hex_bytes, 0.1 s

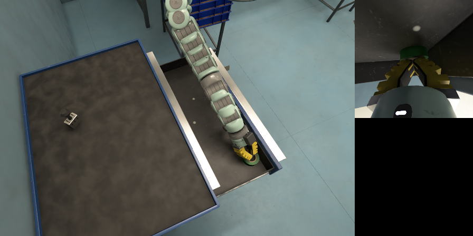R 261 783 245, 49 68 -55, 74 0 67, 0. Camera 820, -1 89 45, 100 2 0

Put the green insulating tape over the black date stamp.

83E7F27C6800800800FFF
